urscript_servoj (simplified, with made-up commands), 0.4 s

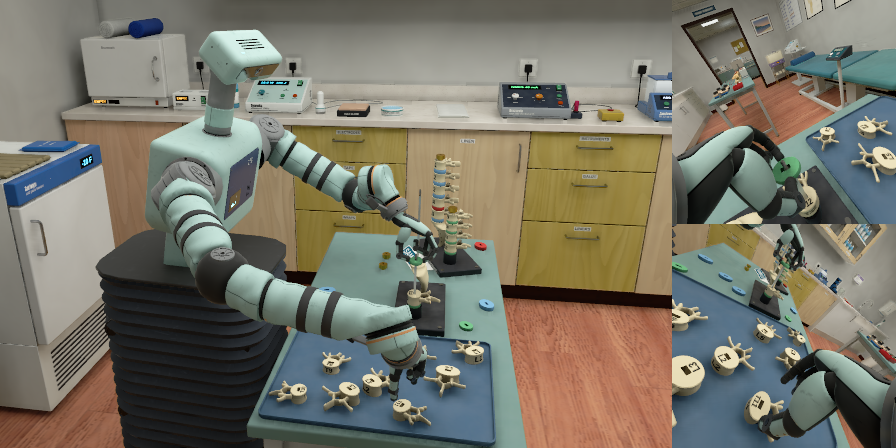R joints 60 69 -47 54 147 -90 -43, 570 -422 67, -12 7 -99, 49 87 0, 30, tips 12 10 104, 13 69 105, 5 36 62. L joints 70 16 -43 98 59 -107 114, 551 -85 148, 3 -39 -92, -100 -7 0, 14, tips 14 -21 90, 14 -58 91, 5 -38 52. Torso joints 179. Base. Camera 665 -1331 724, -21 91 -36, 97 22 -1
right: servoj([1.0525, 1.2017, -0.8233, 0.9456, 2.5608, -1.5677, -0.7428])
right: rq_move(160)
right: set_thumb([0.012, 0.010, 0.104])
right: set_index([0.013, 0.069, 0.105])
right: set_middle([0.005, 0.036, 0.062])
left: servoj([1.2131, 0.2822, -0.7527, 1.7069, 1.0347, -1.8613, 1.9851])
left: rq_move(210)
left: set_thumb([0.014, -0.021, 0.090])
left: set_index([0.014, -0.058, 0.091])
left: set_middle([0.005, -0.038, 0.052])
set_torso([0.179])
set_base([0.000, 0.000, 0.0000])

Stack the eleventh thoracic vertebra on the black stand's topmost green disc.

right: servoj([1.0462, 1.1907, -0.8220, 0.9349, 2.5543, -1.5611, -0.7548])
right: rq_move(161)
right: set_thumb([0.012, 0.010, 0.105])
left: servoj([1.2016, 0.2799, -0.7634, 1.7008, 1.0136, -1.8395, 1.9771])
left: rq_move(255)
left: set_thumb([0.015, -0.031, 0.086])
left: set_index([0.015, -0.048, 0.087])
set_base([0.000, 0.000, -0.0002])
